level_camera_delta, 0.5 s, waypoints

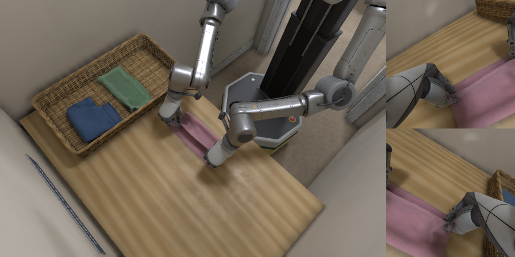R -7 1052 569, 27 96 7, -70 25 -67, 0, tips 17 42 136, 27 54 136, 6 51 136, -11 51 132. L 137 1051 424, 8 96 27, 70 -24 67, 0, tips 17 -40 136, 24 -54 136, 6 -52 136, -11 -51 131. Base. Camera 1089, 5 89 46, 100 -6 0

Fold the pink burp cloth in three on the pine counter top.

R495504495503500498501t503522491i495487495m500495497 L497504496502500498500t503478492i498512495m500507496r500499500 B500500500
